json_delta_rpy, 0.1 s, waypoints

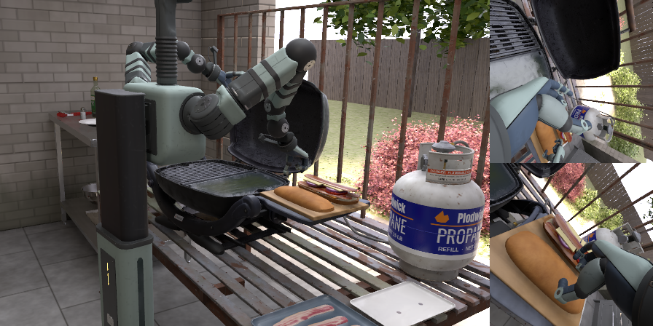R 444 -179 363, 1 0 -100, 100 -8 1, 29, tips 13 11 91, 13 67 91, 5 37 62, -8 34 55. L 461 117 661, 68 -73 2, -48 -43 76, 39, tips 12 -4 104, 13 -74 105, 6 -37 62, -8 -34 55. Base. Camera -675 -1244 772, 62 75 -24, 77 -64 2

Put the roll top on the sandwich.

{"right": {"position": {"x": 3.8, "y": -0.6, "z": -2.3}, "rotation": {"roll": -0.4, "pitch": 0.5, "yaw": -0.7}, "grip": 0.36, "thumb": {"thumb_x": 0.0, "thumb_y": -1.0, "thumb_z": 1.0}, "index": {"index_x": 0.0, "index_y": 2.0, "index_z": 1.0}, "middle": {"middle_x": 0.0, "middle_y": 0.0, "middle_z": 0.1}, "ring": {"ring_x": 0.0, "ring_y": 0.0, "ring_z": 0.1}}, "left": {"position": {"x": 5.4, "y": -0.9, "z": -2.3}, "rotation": {"roll": 0.1, "pitch": 0.3, "yaw": 0.0}, "thumb": {"thumb_x": -0.2, "thumb_y": 0.8, "thumb_z": -0.5}, "index": {"index_x": -0.1, "index_y": -0.5, "index_z": -0.4}, "middle": {"middle_x": 0.0, "middle_y": -0.1, "middle_z": -0.6}, "ring": {"ring_x": 0.0, "ring_y": 0.0, "ring_z": 0.1}}, "base": {"forward": 0.1, "left": 0.1, "turn_left": 0.0}}
